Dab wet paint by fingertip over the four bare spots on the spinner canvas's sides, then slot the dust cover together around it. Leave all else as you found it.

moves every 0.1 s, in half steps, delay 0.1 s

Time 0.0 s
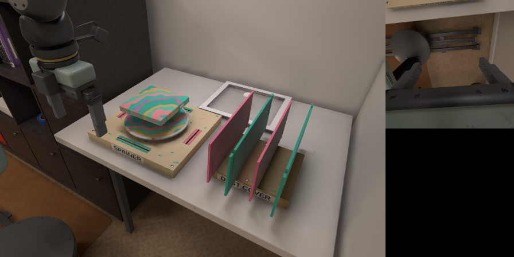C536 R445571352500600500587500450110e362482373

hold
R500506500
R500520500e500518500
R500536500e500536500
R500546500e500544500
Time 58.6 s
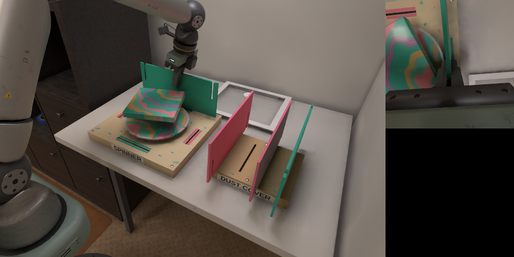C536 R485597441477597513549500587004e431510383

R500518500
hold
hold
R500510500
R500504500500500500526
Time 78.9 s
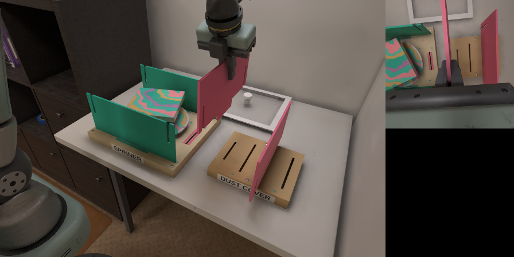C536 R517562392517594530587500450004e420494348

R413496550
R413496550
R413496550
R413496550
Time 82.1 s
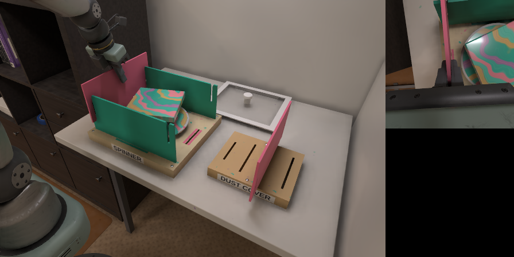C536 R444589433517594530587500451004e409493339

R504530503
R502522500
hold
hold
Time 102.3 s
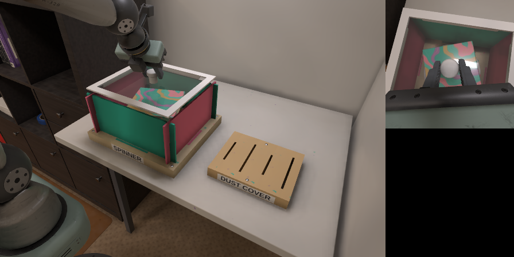C536 R472576417514582556597500475033e407493324

R500518498
R500516500
R500510500
hold
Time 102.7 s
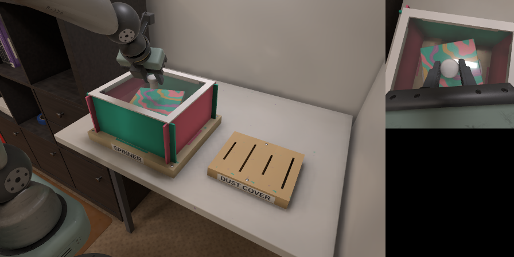C536 R473580417514582556597500475033e408493325

hold
hold
R500502500500500500539
hold
hold
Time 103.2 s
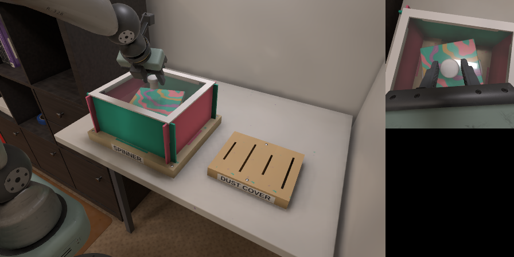C536 R473580417514582556597500475071e408493325

hold
R500496500
R500478500
R500456500
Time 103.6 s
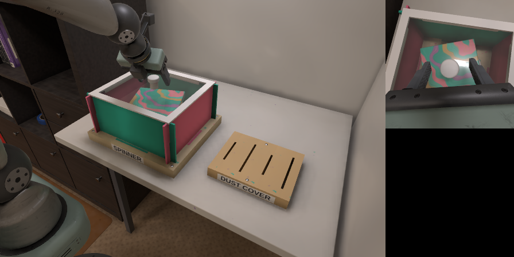C536 R473578418514582556597500475072e407493325

R500444498
R500436500
R500430500
R500426500e494502480
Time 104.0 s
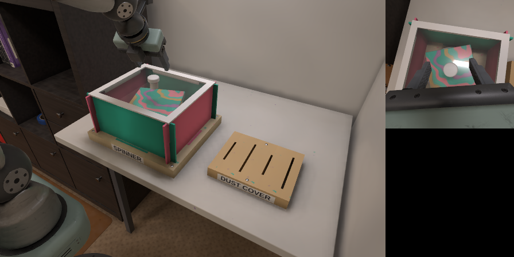C536 R472564417515582556597500475072e405494320

R500438500e499502485
R500454502
R500476500
hold
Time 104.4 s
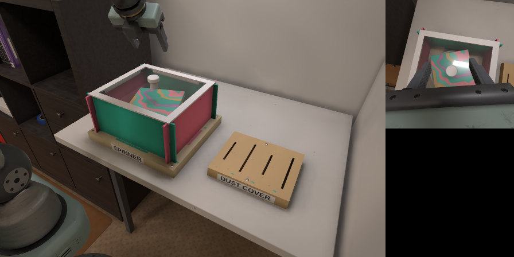C536 R472554417515582556597500475072e404494318

hold
hold
hold
hold
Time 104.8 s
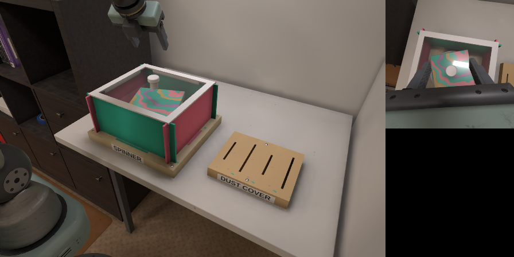C536 R473554417514582556597500475072e404494318

hold
hold
hold
hold
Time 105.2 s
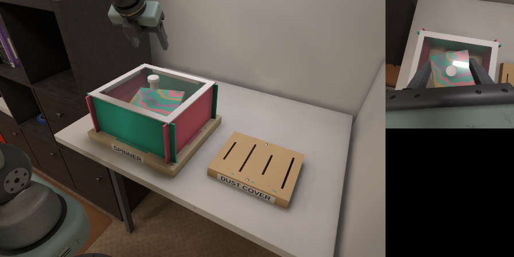C536 R473554417514582556597500475072e404494318

done
